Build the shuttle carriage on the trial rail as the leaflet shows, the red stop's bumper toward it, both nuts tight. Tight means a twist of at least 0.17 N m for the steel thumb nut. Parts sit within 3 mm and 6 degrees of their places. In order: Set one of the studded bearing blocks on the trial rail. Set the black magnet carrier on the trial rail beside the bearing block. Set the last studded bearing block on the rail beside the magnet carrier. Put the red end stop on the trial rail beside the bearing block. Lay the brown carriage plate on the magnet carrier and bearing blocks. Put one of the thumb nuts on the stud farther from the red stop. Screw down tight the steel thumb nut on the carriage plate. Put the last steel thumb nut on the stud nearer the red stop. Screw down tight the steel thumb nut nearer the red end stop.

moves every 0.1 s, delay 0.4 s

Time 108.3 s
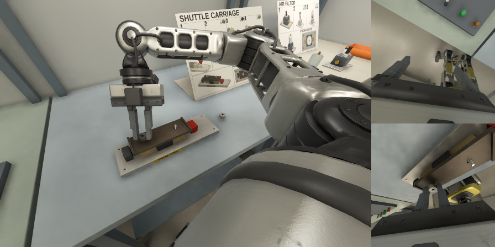C545 R477573309501587450600500502021e548534346 L404552216500600500572500569110e402527151 E456545

R500500501508500500500
R500501501515500501500
R500500501519500501500
R500500502519500500500
R499500502519500500500
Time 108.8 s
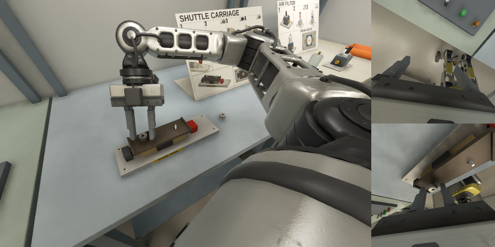C545 R477573309501587450600500502036e548534346 L404552216500600500572500569110e402527151 E456545

R500500501519499501500
R500499501517495501500
R500499501513488501500
R500500501507474501500e494494499
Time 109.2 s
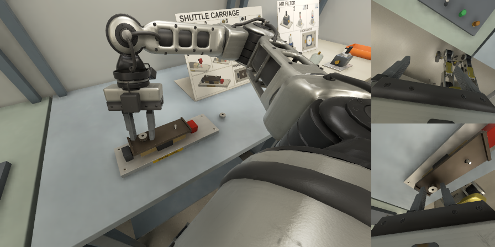C545 R477573310501596474600500502036e545530346 L404552216500600500572500569110e402527151 E456545

R500501501502460500500
R500501500500453500500
R500501500500452500500
R500501500500452500500
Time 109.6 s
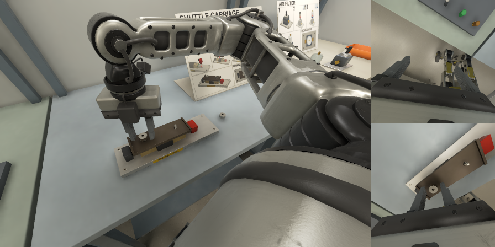C545 R477573311500600498599500510036e540526346 L404552216500600500572500569110e402527151 E456545

R500502499500453500500
R500502500500462500500e500501500
R500501500500474500464
R500500500500487500500
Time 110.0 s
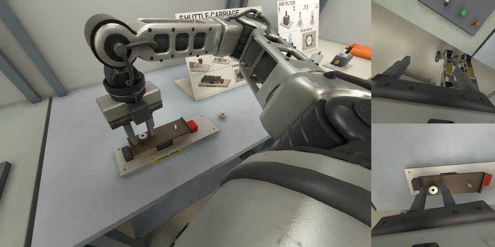C545 R477573311500600500573500568036e539527346 L404552216500600500572500569110e402527151 E456545

hold
hold
R500500500500500500500
hold
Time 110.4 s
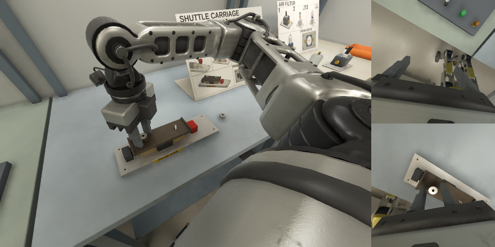C545 R477574311500600500525500597034e539528346 L404553216500600500572500569110e402527151 E456545

hold
R500500500500524500500
R500500500500547500500
R500500500500556500500
R500500499500556500500e501495500
R500500499500557500500
